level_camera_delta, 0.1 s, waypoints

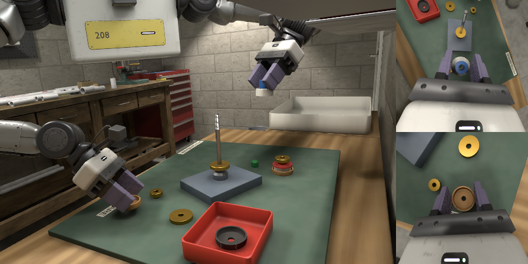R -158 255 528, 70 71 -8, -12 0 -99, 47. L 148 64 681, -61 71 -35, -50 0 87, 39. Base. Camera 306, -2 25 97, 100 8 0

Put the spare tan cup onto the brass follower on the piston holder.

R537415517500474500497 L500500500500499501495 B501499500
